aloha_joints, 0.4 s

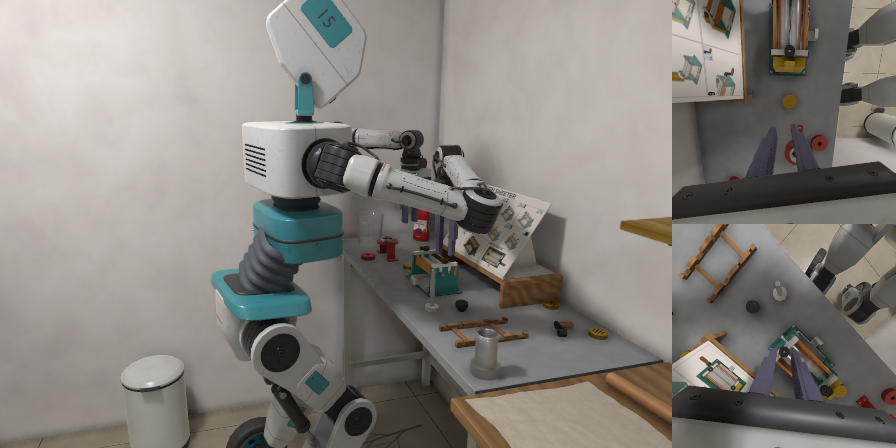R joints 68 37 -64 110 -103 107 -137, 422 -157 131, 0 0 -100, -41 91 0, 26. L joints 93 28 -91 91 -87 90 -29, 487 111 156, 0 0 -100, -100 4 0, 26. Torso joints 272. Base. Camera -431 -1195 536, 43 87 -24, 90 -44 -1
[1.631, 0.493, -1.593, 1.592, -1.516, 1.571, -0.509, 0.20, 1.186, 0.651, -1.123, 1.927, -1.798, 1.864, -2.392, 0.20, 0.272, 0.000, 0.000, 0.000]

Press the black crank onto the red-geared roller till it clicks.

[1.632, 0.492, -1.593, 1.591, -1.515, 1.572, -0.509, 0.20, 1.249, 0.807, -1.135, 1.842, -1.568, 1.738, -2.179, 0.20, 0.272, 0.000, 0.000, 0.000]
